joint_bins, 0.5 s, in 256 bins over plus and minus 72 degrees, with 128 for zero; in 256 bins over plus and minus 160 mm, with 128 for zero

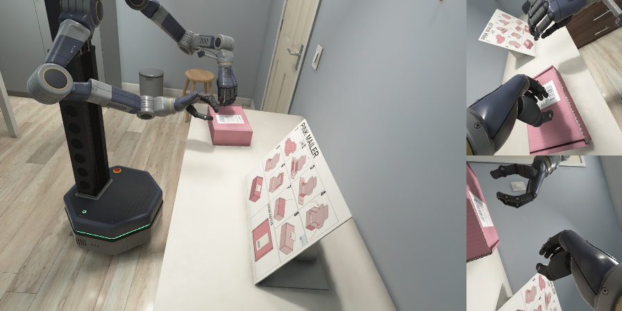R joints 79 56 -130 99 -94 -44 106, 537 -208 171, 93 -11 -35, 34 62 71, 19, tips 15 30 124, 21 64 126, 4 64 125, -12 63 121, -28 65 109. L joints 20 54 -63 76 61 -71 -24, 536 -1 134, -1 5 -100, -42 91 5, 31, tips 15 -24 124, 21 -70 126, 4 -71 126, -13 -70 122, -28 -72 110. Torso joints 630. Base. Camera 680 -1163 660, -4 83 -56, 98 14 15

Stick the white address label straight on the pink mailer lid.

128 128 128 128 128 128 128 49 128 128 128 128 128 128 128 128 128 128 128 128 128 128 128 164 121 128 155 136 108 116 81 128 128 128 128 128 128 128 128 128 128 128 128 128 128 128 128 128 128 128
